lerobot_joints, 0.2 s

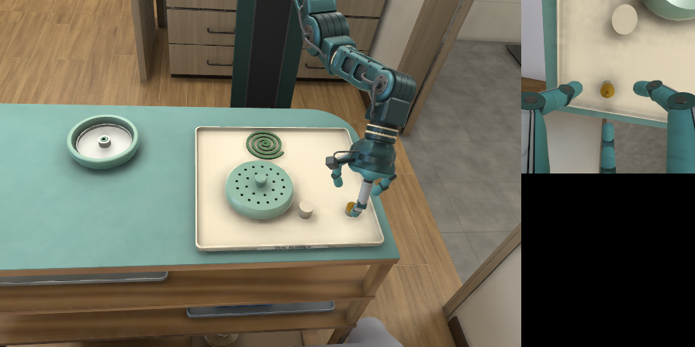R joints -27 52 55 -22 -73 -146, 640 243 889, 0 0 -100, -99 12 0, 77, tips 0 -47 152, 40 23 153, -40 23 153. Torso joints 627. Base. Camera 1270 21 1609, -67 1 -74, -10 99 10
{"j1.pos": -27.2, "j2.pos": 51.9, "j3.pos": 54.9, "j4.pos": -22.1, "j5.pos": -73.4, "j6.pos": -146.3, "grip.pos": 52, "thumb_x.pos": 0.0, "thumb_y.pos": -47.1, "thumb_z.pos": 152.2, "index_x.pos": 40.5, "index_y.pos": 23.4, "index_z.pos": 152.7, "middle_x.pos": -40.4, "middle_y.pos": 23.3, "middle_z.pos": 152.5, "t1.pos": 627.3, "forward.pos": 0.0, "left.pos": 0.0, "turn_left.pos": 0.0}

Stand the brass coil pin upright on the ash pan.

{"j1.pos": -27.1, "j2.pos": 51.5, "j3.pos": 54.4, "j4.pos": -22.2, "j5.pos": -72.3, "j6.pos": -145.7, "grip.pos": 52, "thumb_x.pos": 0.0, "thumb_y.pos": -47.3, "thumb_z.pos": 152.2, "index_x.pos": 40.5, "index_y.pos": 23.3, "index_z.pos": 152.8, "middle_x.pos": -40.5, "middle_y.pos": 23.9, "middle_z.pos": 152.6, "t1.pos": 627.4, "forward.pos": -0.2, "left.pos": 0.0, "turn_left.pos": 0.0}
